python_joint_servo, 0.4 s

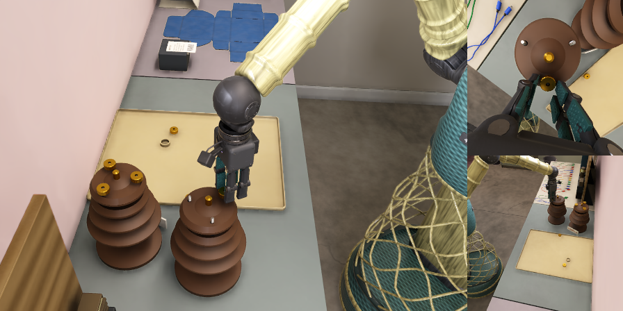R joints 140 -1 10 83 -8 -58 17, 849 -124 1065, 0 0 -100, -7 -100 0, 33. Torso joints 601. Base. Camera 1189 420 1765, -39 -62 -69, -87 49 5
arm.servo_j([2.440, -0.010, 0.182, 1.444, -0.135, -1.008, 0.292])
arm.gripper.move(0.033)
torso.move(0.601)
base.move(0.000, 0.000, 0.000)

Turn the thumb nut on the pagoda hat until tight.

arm.servo_j([2.383, 0.166, 0.387, 1.430, -0.439, -1.069, -0.486])
torso.move(0.602)
